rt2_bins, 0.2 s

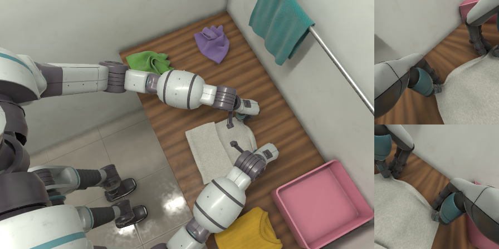R 729 -178 22, 2 0 -100, 100 4 2, 11, tips 21 39 153, 30 69 155, 6 71 155. L 757 10 23, 0 0 -100, -98 22 0, 0, tips 22 -45 154, 31 -65 156, 4 -63 154. Base. Camera 346 -262 1148, 14 30 -94, 90 -43 0

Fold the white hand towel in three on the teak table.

0 126 128 129 128 128 128 251 127 130 128 128 125 128 128 127 128 128 128 128 128 128 128 255 128 128 128 128 128 128 128 128 128 128 128 128
